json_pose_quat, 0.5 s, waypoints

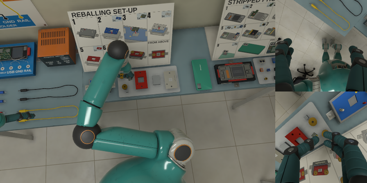R 481 -241 82, 1 0 -100, 89 46 1, 9, tips 0 -13 144, 12 13 146, -12 13 146. L 469 194 274, 0 0 -100, 0 -100 0, 126, tips 0 75 145, 12 -74 147, -12 -74 147. Base. Camera 162 -96 987, 23 -16 -96, -58 -81 0
{"right": {"position": [0.481, -0.241, 0.082], "rotation": [0.004, 0.517, 0.856, 0.003], "gripper": 0.009, "thumb": [0.000, -0.013, 0.144], "index": [0.012, 0.013, 0.146], "middle": [-0.012, 0.013, 0.146]}, "left": {"position": [0.469, 0.194, 0.274], "rotation": [0.001, 1.000, 0.001, 0.000], "gripper": 0.126, "thumb": [0.000, 0.075, 0.145], "index": [0.012, -0.074, 0.147], "middle": [-0.012, -0.074, 0.147]}, "base": [0.000, 0.000, 0.000]}

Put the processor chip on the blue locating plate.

{"right": {"position": [0.470, -0.270, 0.066], "rotation": [0.003, 0.778, 0.629, 0.004], "gripper": 0.012, "thumb": [0.000, -0.015, 0.145], "index": [0.012, 0.014, 0.146], "middle": [-0.012, 0.014, 0.147]}}
